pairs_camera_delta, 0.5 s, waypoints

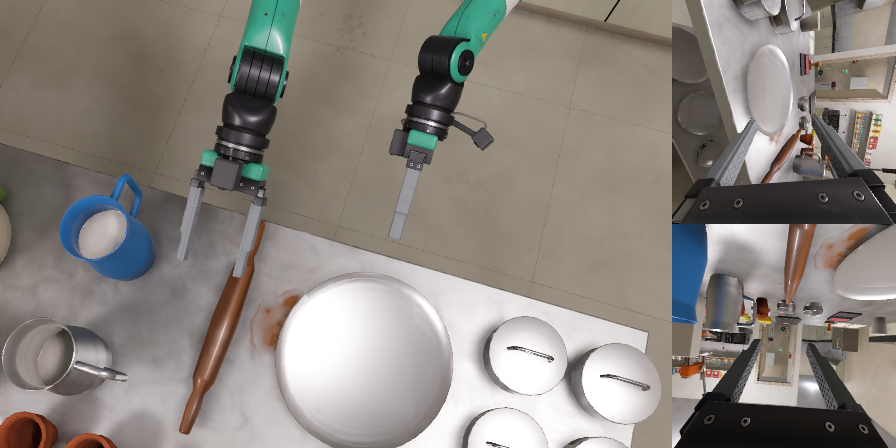R -163 46 819, -27 96 13, 96 28 -9, 67. L 88 4 898, -27 96 13, -13 10 -99, 80. Base. Camera 1815, -1 -30 -95

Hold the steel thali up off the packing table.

R: position x=+1 y=+34 z=+108 | L: position x=+1 y=+34 z=+108 | base forward=+0 left=+0 turn_left=+0.0
